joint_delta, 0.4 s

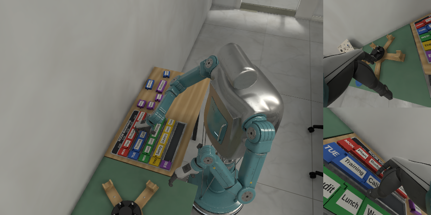R joints 38 31 -56 95 7 -87 86, 500 -223 41, 0 1 -100, 81 -59 0, 36, tips 14 12 124, 15 81 125, 7 45 63. L joints 20 27 -10 140 22 -110 29, 402 237 227, 0 0 -100, -100 0 0, 96, tips 15 12 123, 21 -106 124, 4 -106 125. Torso joints 374. Base. Camera 655 804 1450, -18 -64 -75, -96 29 -2

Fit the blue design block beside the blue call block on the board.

R503502504510505489496499t501501500i500500500m500499509 B500500500
